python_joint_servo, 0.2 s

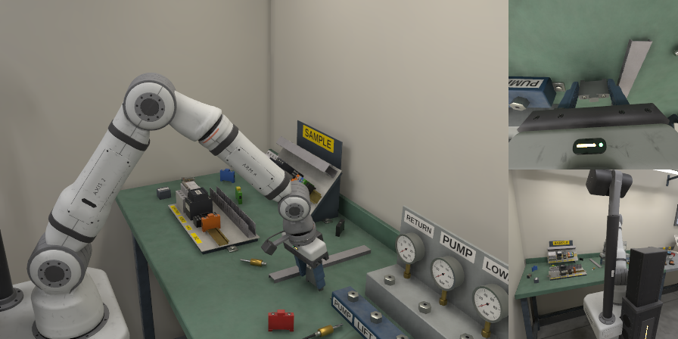R joints 19 28 107 13 31 144, 599 -157 908, 27 3 -96, -12 99 0, 53. Torso joints 452. Base. Camera 24 -1026 1595, 41 84 -37, 90 -44 -1
arm.servo_j([0.329, 0.483, 1.875, 0.219, 0.548, 2.519])
arm.gripper.move(0.053)
torso.move(0.452)
base.move(0.000, 0.000, 0.000)

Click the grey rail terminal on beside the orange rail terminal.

arm.servo_j([0.321, 0.456, 1.876, 0.203, 0.572, 2.533])
arm.gripper.move(0.041)
